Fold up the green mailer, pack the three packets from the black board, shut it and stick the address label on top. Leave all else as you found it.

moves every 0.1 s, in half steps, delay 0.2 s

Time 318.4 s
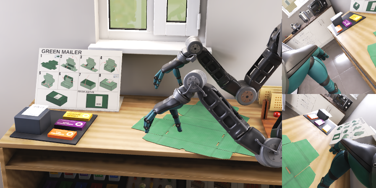C523 R534680704500600500400500509096t515488623i521606624m504606625r487607622e624692715 L522679595501600500600499490096t515512623i521394624m504394625r487393622e612683560

hold
Rm500498500
Ri498500500m500481499r500489501
Ri496500500m500456485r500458494
Ri495500500m502444462r502436467
Rm502457456r503447447
Ri498500500m502481467r502475456
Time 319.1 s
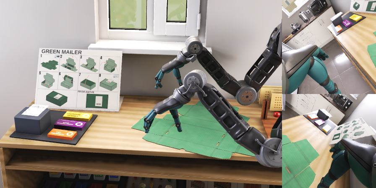C523 R534680704500600500400500509087t515488623i518605624m504574618r487579621e624692715 L522679595501600500600499490096t515512623i521394624m504394625r487393622e612683560

Rr501496477
Rm500499493r500499493
Rm500500496r500500495
Rr500501496 Lm500502500
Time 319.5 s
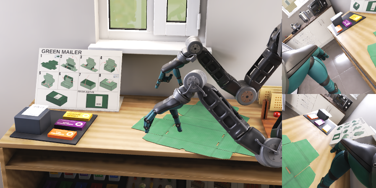C523 R534680704500600500400500509072t515488623i516605624m506544579r490540571e624692715 L522679595501600500600499490096t515512623i521394624m504394625r487393622e612683560

Li498500500m500519499r500511501
Li496500500m500544485r500542494
Li495500500m502556462r502564467
Li496500500m502543456r503553448
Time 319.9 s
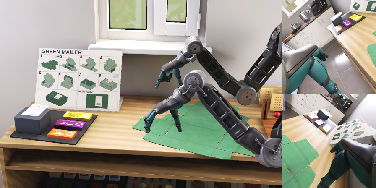C523 R534680704500600500400500509072t515488623i516605624m506544575r490540566e624692715 L522679595501600500600499490096t515512623i520394624m504405625r487399622e612683560

Lm502519467r503526454
Lr501503475
Lm500501493r500500492
Lm500500496r500499496
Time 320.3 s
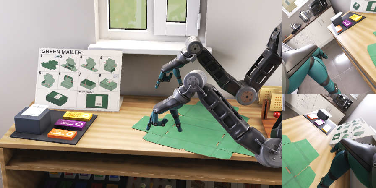C523 R534680704500600500400500509072t515488623i516605624m506544575r490540566e624692715 L522679595501600500600499490072t515512623i516395624m506456580r490461572e612683560

R500498500 L500498500r500500498
R500492500e500492500 L500492500e500492500
R500484500e500484500 L500484500e500484500
R500478500e500478500 L500478500e500478500
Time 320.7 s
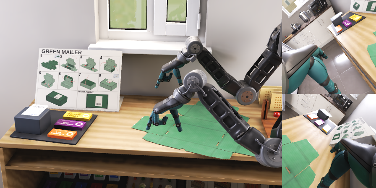C523 R534680704500600500400500509072t515488623i516605624m506544575r490540566e624692715 L522679595501600500600499490072t515512623i515395624m506456575r490460566e612683560

R500472500e500472500 L500472500e500472500
R500464500e500464500 L500464500e500464500
R500458500e500458500 L500458500e500458500
R500452500e497456500 L500454500e497456500
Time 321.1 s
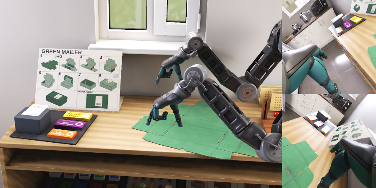C523 R534674704500600500400500509072t515488623i516605624m506544575r490540566e624687715 L522673595501600500600499490072t515512623i515395624m506456575r490460566e611678560

R500450500e494456500 L500450500e494456500
R500456500e497458500 L500456500e497458500
R500458500e499458499 L500458500e500458500
R500460500e500458500 L500460500e500458500
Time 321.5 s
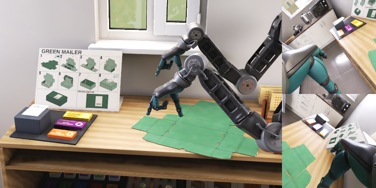C523 R534664704500600500400500509072t515488623i516605624m506544575r490540566e623678715 L522663595501600500600499490072t515512623i515395624m506456575r490460566e611669560

R500460500e500458500 L500458500e500458500
R500460500e500458500 L500458500e500458500
R500458500e500458500 L500458500e500458500
R500460500e500458500 L500460500e500460500
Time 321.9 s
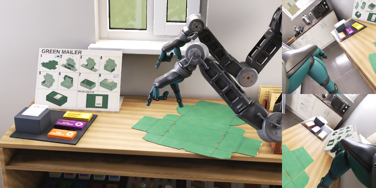C523 R534655704500600500400500509072t515488623i516605624m506544575r490540566e623669715 L522653595501600500600499490072t515512623i515395624m506456575r490460566e611659560

R500458500e499458499 L500458500e500460500
R500460500e500460500 L500460500e500460500
R500460500e500460500 L500462500e500460500
R500462500e500460500 L500464500e501462501
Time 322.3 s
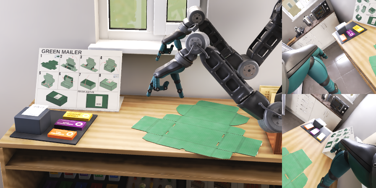C523 R534646704500600500400500509072t515488623i516605624m506544575r490540566e623659715 L522644595501600500600499490072t515512623i515395624m506456575r490460566e611650560

R500462500e500460500 L500462500e501460501
R500458500e500458500 L500458500e500458500
R500458500e500458500 L500458500e500458500
R500458500e500458500 L500456500e499458499
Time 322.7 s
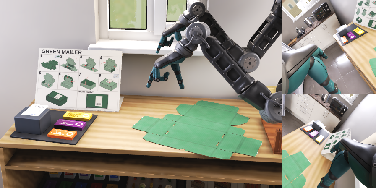C523 R534637704500600500400500509072t515488623i516605624m506544575r490540566e623651715 L522636595501600500600499490072t515512623i515395624m506456575r490460566e611642560

R500460500e500460500 L500458500e500458500
R500460500e500460500 L500462500e500460500
R500460500e500460500 L500460500e500460500
R500460500e500460500 L500460500e500460500
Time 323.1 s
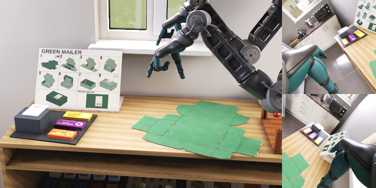C523 R534628704500600500400500509072t515488623i516605624m506544575r490540566e623642715 L522626595501600500600499490072t515512623i515395624m506456575r490460566e611632560

R499458499e500458500 L500458500e500460500
R500458500e500458500 L500460500e500458500
R500460500e500458500 L500460500e500458500
R500462500e500460500 L500460500e500460500
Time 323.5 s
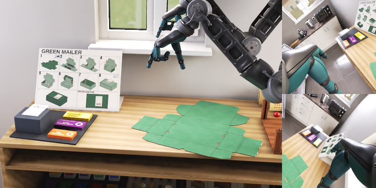C523 R534619704500600500400500509072t515488623i516605624m506544575r490540566e623633715 L522618595501600500600499490072t515512623i515395624m506456575r490460566e611623560

R500462500e500460500 L500460500e500460500
R500460500e500460500 L500460500e500460500
R500460500e500460500 L500460500e500460500
R500458500e500460500 L500460500e500460500
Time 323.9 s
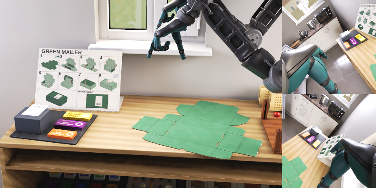C523 R534610704500600500400500509072t515488623i516605624m506544575r490540566e623624715 L522609595501600500600499490072t515512623i515395624m506456575r490460566e611614560

R500460500e500460500 L500460500e500460500
R500460500e500460500 L500460500e500460500
R500462500e501460501 L500462500e500460500
R500466500e504462501 L500466500e503462500
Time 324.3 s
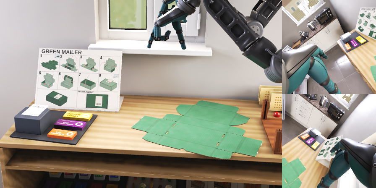C523 R534601704500600500400500509072t515488623i516605624m506544575r490540566e623615715 L522600595501600500600499490072t515512623i515395624m506456575r490460566e611606560

R500474500e508466500 L500474500e506466500
R500482500e506478500 L500484500e504478501
R500490500e500488500 L500490500e501488501
hold
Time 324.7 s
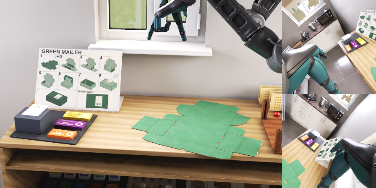C523 R534594704500600500400500509072t515488623i516605624m506544575r490540566e624607715 L522593595501600500600499490072t515512623i515395624m506456575r490460566e612597560

hold
hold
hold
R535536495499504504500t500508501i499493501e543526541 L536538515499496504500t500492501i500513501
R572576488497510506500t500512501i499489501e591544587 L574578529499490507500t500488501i500517499
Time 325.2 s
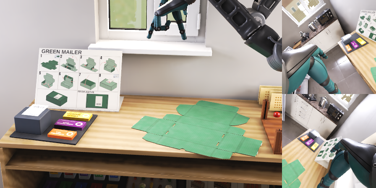C523 R534594704500600500400500509072t515488623i516605624m506544575r490540566e624605715 L522593595501600500600499490072t515512623i515395624m506456575r490460566e612596560

R594598488496512504500t500514501i500488501e610536605 L596602536499488507500t500486501i500515496
R587594484494510506500t500511497i500487493e616526575 L587592533497488509500t500489497i500514484
R584594484494510506500t500511491i500487487e625524537 L586592535497490509500t500489491i501511484
R587594484494510506500t501513483i501487483 L589594535497490509500t501487483i500504492
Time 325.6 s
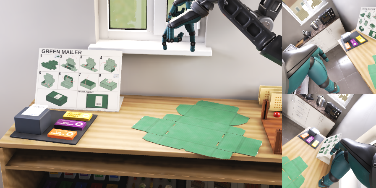C523 R544605702497600499401498514058t515497624i515596625m506544575r490540566e640612730 L533604599498600500600502495056t515503624i515409624m506456575r490460566e628604559

R586592485496510507500i500496492 L587594533497490509500t501490486i500501497
R586592485497510506500t500504491i501497494 L586592535497488509500t500492499i501507497m500500498r500500499
R584592484497510506500t499501500i500499500 L586592535499488507500t499502503i500502498m500500499r500500499
R584592484496512507500t499506500i501493497m500500497r500500498 L586592535497490509500t499499499i500501500
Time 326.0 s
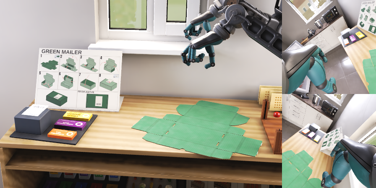C523 R565627698491599495403493523032t517514610i516579610m506544575r490540566e668615736 L554626607490599497599510504033t517486610i516420610m506456575r490460566e653609559

R586592485494512506500t500503499i500498500m500500499r500499500e605470503 L587594533497490509500t500500494i500497501m500500501r500500501e592488519
R587592487494510506500t501507497i501495498m500500497r500500498e593466503 L587594533497490509500t500499494r500500501e585486523
R585592487496510507500t500497499i499503500m500500501r500500501e585466492 L584592533497488509500i500499499e577486532
R587594487497510506500i500503500e577466483 L587594536497488509500e567484537
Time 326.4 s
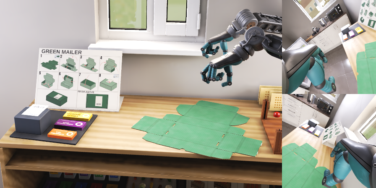C523 R584648695487599493406489532026t516519608i516574608m506544573r490540565e693611736 L573647614484599494598516512029t516484610i516423608m506456574r490460565e675608563

R500502503500500500500 L466468492501506499500e474506486
L430426475
hold
L511504505500500497500
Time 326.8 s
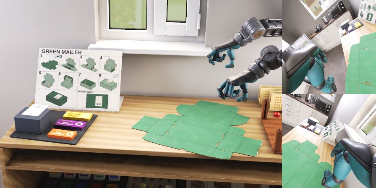C523 R589653693485598491407488534029t516516607i516577608m506544574r490540566e699609736 L583658618482598492597519517030t516484607i516423607m506456574r490460566e684607566

hold
B502500497
B507500486
B516500471
